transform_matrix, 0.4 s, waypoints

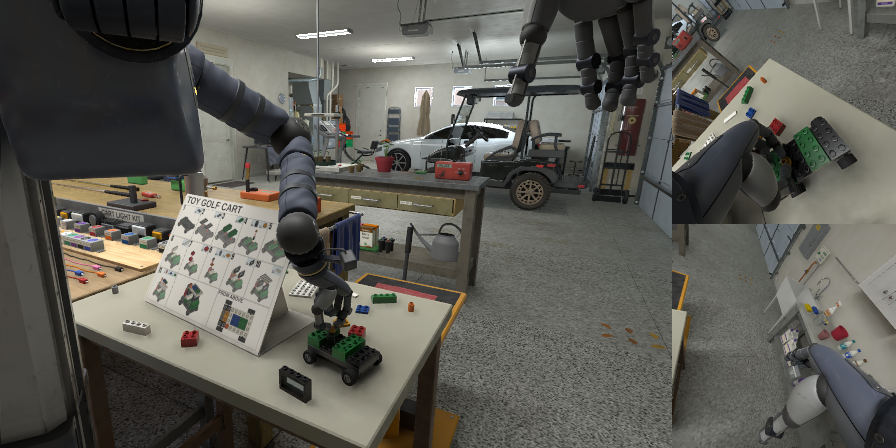R 442 -315 485, 0 0 -100, 100 0 0, 96, tips 15 -12 123, 21 106 124, 4 106 125, -13 107 122, -28 104 102. L 354 41 64, -15 -8 -99, -89 -43 17, 3, tips 18 -33 106, 18 -59 108, 7 -44 67, -10 -42 60, -22 -40 55. Base. Camera 83 -595 458, 39 89 -25, 92 -40 1
right matrix: 0.000 1.000 0.000 0.442 1.000 0.000 0.000 -0.315 0.000 0.000 -1.000 0.485; gripper: 0.096; thumb: 0.015 -0.012 0.123; index: 0.021 0.106 0.124; middle: 0.004 0.106 0.125; ring: -0.013 0.107 0.122; little: -0.028 0.104 0.102
left matrix: 0.440 -0.885 -0.151 0.354 -0.898 -0.433 -0.076 0.041 0.002 0.169 -0.986 0.064; gripper: 0.003; thumb: 0.018 -0.033 0.106; index: 0.018 -0.059 0.108; middle: 0.007 -0.044 0.067; ring: -0.010 -0.042 0.060; little: -0.022 -0.040 0.055
base: 0.000 0.000 0.000

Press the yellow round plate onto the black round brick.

right matrix: 0.000 1.000 0.000 0.442 1.000 0.000 0.001 -0.316 0.001 0.000 -1.000 0.485
left matrix: 0.440 -0.885 -0.152 0.353 -0.898 -0.434 -0.076 0.041 0.002 0.169 -0.986 0.061; gripper: 0.001; thumb: 0.018 -0.034 0.105; index: 0.019 -0.055 0.107; middle: 0.007 -0.044 0.068; little: -0.021 -0.040 0.055
